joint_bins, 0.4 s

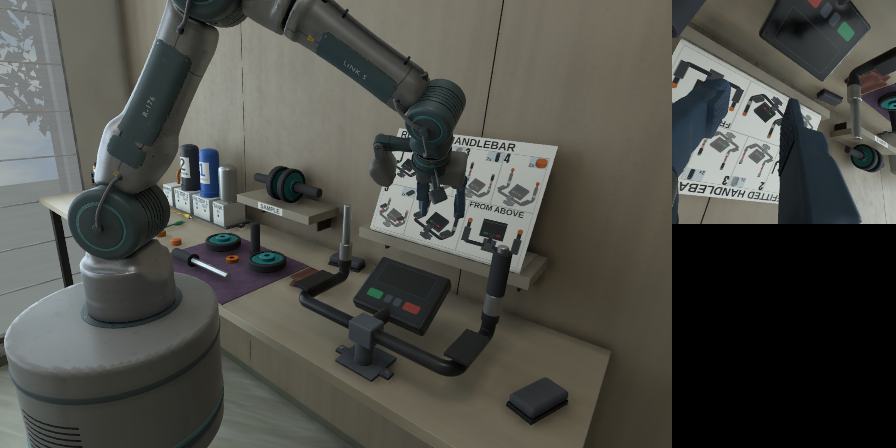R joints 77 21 101 46 59 -102, 301 -510 354, 63 1 -78, 0 100 1, 52. Torso joints 283. Base. Camera -511 -549 579, 91 26 -32, 29 -96 4

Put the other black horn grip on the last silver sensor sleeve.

104 97 173 109 108 142 147 128 128 128 128
